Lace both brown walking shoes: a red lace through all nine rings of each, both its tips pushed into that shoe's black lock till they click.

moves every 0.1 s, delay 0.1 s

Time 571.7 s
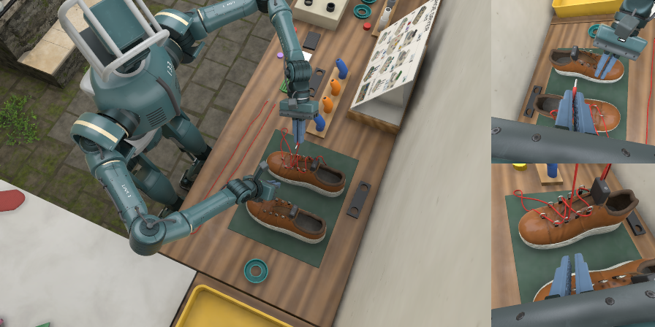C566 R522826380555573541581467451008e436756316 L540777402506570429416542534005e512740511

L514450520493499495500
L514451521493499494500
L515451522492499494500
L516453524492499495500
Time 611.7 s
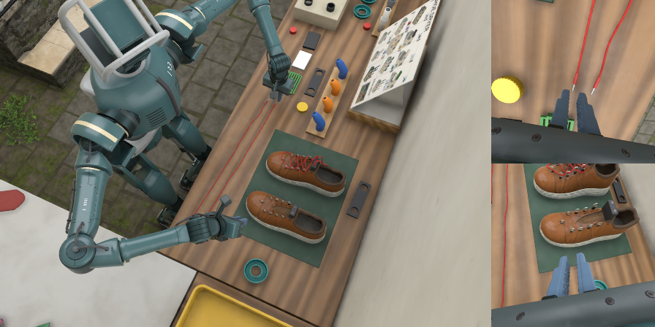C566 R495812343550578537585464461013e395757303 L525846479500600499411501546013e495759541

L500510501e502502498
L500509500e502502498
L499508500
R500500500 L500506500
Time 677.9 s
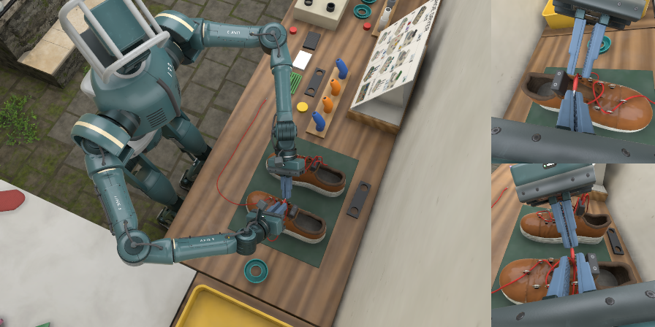C566 R526816358551553568585458469012e425770310 L530815364504564424415543531002e518756477

R502502503
R503503505
R504504506
R504504505
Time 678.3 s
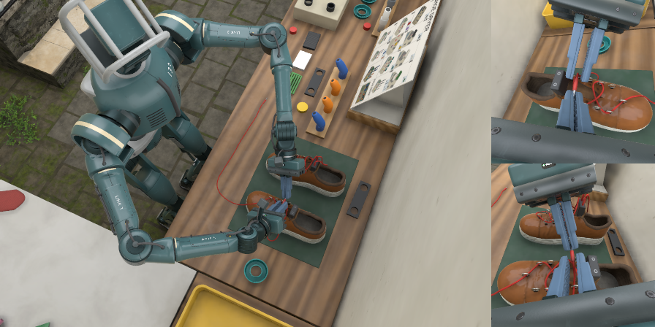C566 R527817360551553568585458469012e427771311 L530815364504564424415543531002e518756476

hold
hold
R500500500499500500488
hold
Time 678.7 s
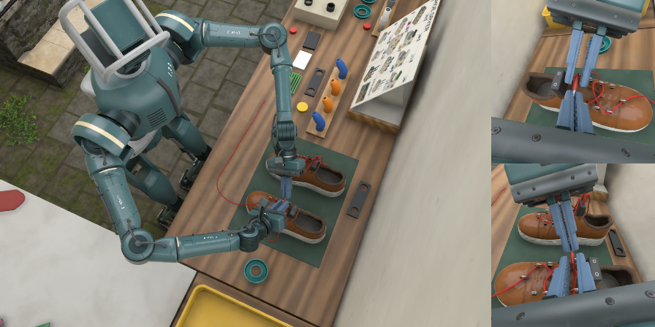C566 R528817360551553568585458469009e427771311 L530815364504564424415543531002e518756476

hold
hold
hold
hold
L500500500500500500510
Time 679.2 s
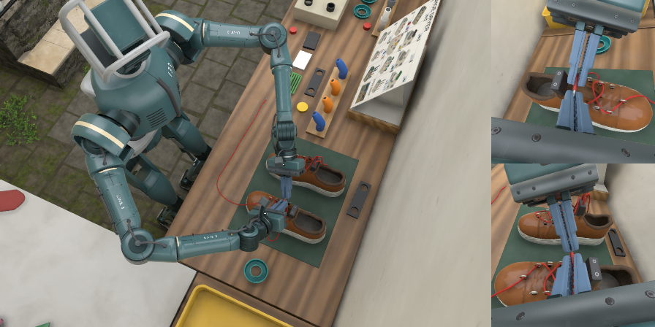C566 R528817360551553568585458469005e427771311 L530815364504564424415543531002e518756477

L500500500500500500507
hold
hold
L501498505
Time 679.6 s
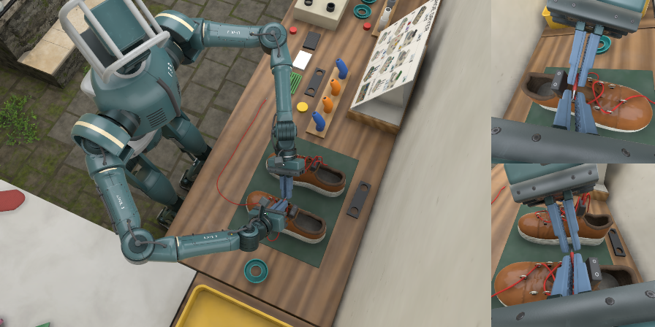C566 R528817360551553568585458469005e427771311 L530815364504564424415543531008e518756477

L502495512
R500494499498500500500 L502494513
R500483496495499500500 L501496508
R501469492490498499500
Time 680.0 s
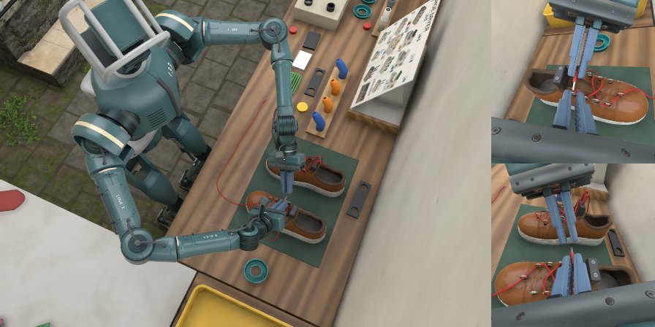C566 R528814360550555566585457471005e427768311 L530813368505564424415543531008e518755481

R501457489485497499500
R501454486483497498500
R500459484483497497500e499462501
R499468480483496496500e497470501
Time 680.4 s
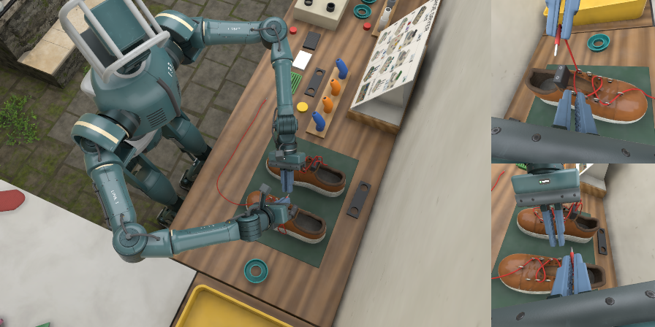C566 R528794353550569552584448488005e427753311 L530813368504564424415543531008e518755481

R499477478484496495500
R499484474485496494500
R498487470486496493500
R497488468485496493500
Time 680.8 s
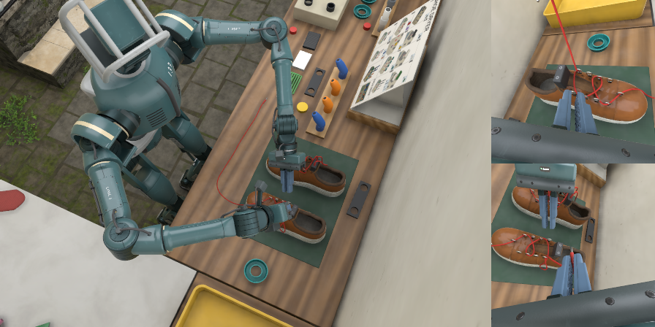C566 R528788343553574541580440504005e424747310 L530813368504564424415543531008e518755481

R497490467485496494500
R498490467485496494500
R498489468485495495500
R497489468484495496500
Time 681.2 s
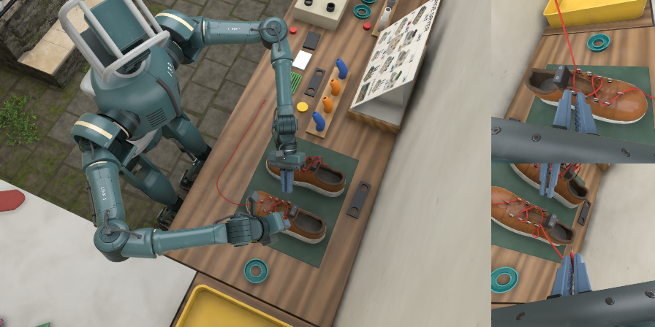C566 R526783329557577528574437523005e420745309 L530813368504564424415543531008e518755481

R497489467483495496500
R498490467482495497500e494492500
R498490467482495497500e495489501
R498488473485497498500e496492501
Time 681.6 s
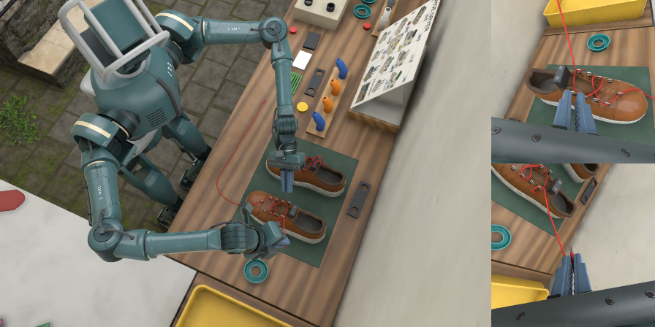C566 R525779314560579512568442545005e417742309 L530813368505564424415543531008e518755481

R498485482490498499500e498494501
R499478490494499499500
R500469497
R500475501498500500500
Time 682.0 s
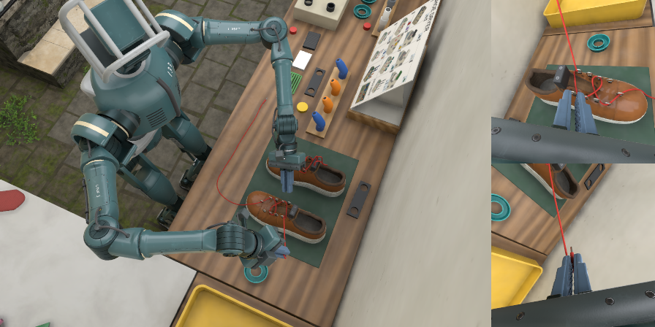C566 R525769309561579505566446552005e417738309 L530813368505564424415543531008e518755481

R501494502497499501500
R501518503495498502500
R500537505492497504500
R500548507490496506500
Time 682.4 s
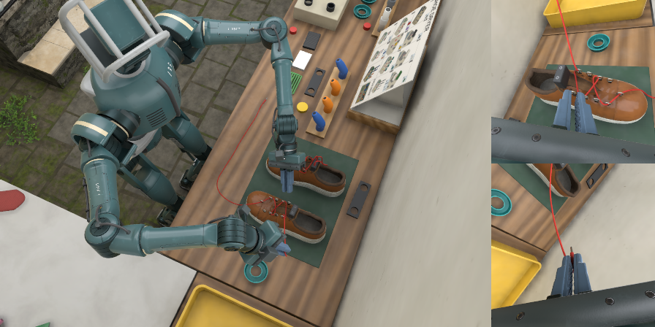C566 R525777311557582499566454560005e418739310 L530813368505564424415543531008e518755481

R500553508490496506500e509507501
R501550511489495506500
R501540515488494507500 L501499501500500501500
R504527525487493509500 L506496507498500503500
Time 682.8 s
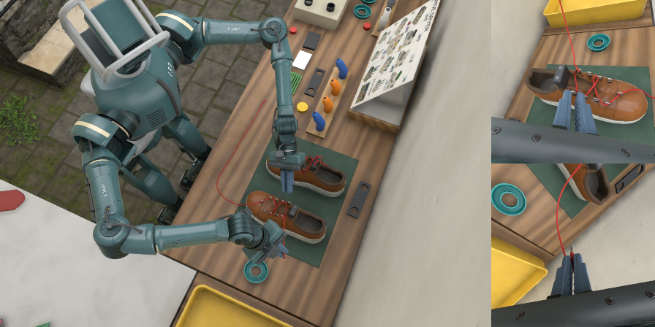C566 R525796316549586489564472571005e423741311 L530813368504564424415542531008e518755481

R508516538488493510500 L514492515495501505500
R511509547488493511500 L519490521494501507500
R512506551489494511500 L522488524493502509500
R512506548492495509500 L521488521493502509500
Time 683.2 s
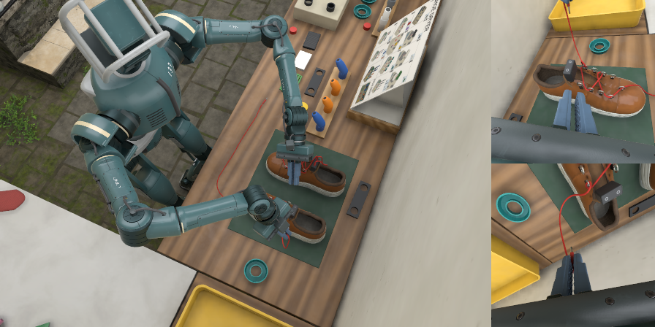C566 R530800336537590478559495580005e438738321 L539808378496557418411535529008e518764492

R511508542495496506500 L519491517494502508500
R510510533497497503500 L513495509496502506500
R508512523e516500516 L509499504497501505500
R506515515e512503511 L506501500498501503500
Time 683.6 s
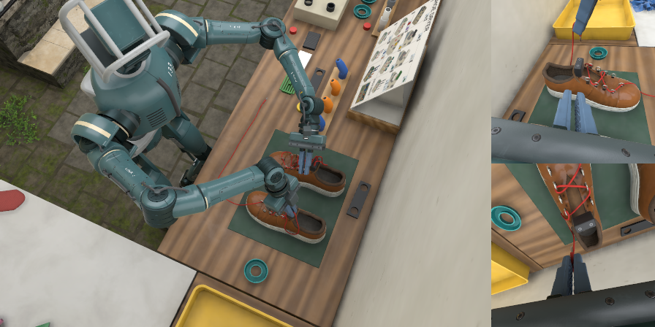C566 R534804349534591476557501582005e449737330 L544806381489552415409529529008e517771495

R505516510 L504502499499500502500
R503513505 L502501499500500501500
R502507502
L500500500
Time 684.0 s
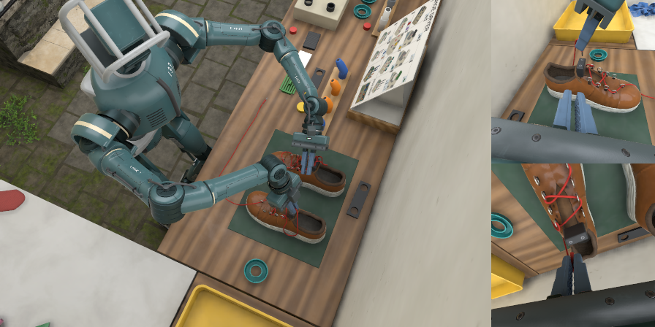C566 R535809351534591476557500582005e451740332 L545807381488551415408527529008e517772494

R500500500
hold
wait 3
R500502500
R499505499
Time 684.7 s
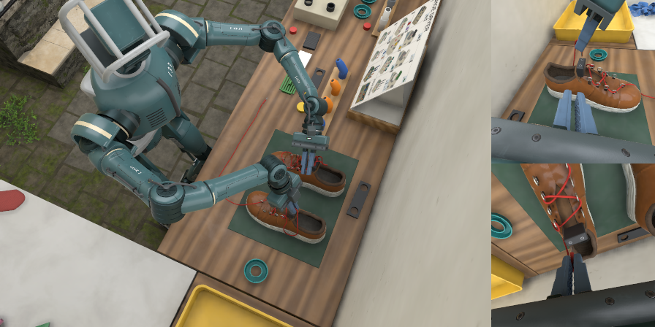C566 R535810351534591476557500582005e451740332 L545807381488551415408528529008e517772494

R499506499499500500500
R500506500
R500505501
R500504500
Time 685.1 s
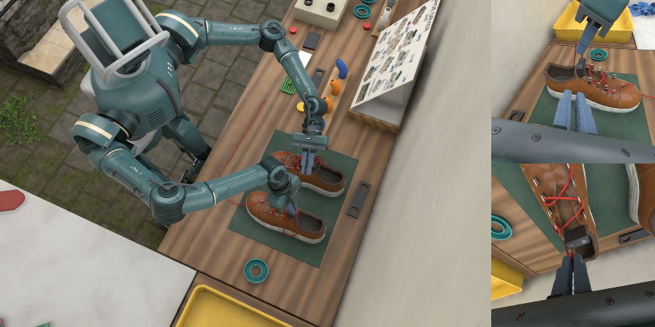C566 R535812351534591475556501583005e452741332 L545807381488551415408528529008e517772494

R500504500
R500503500
R500503500
R500502500500500500500
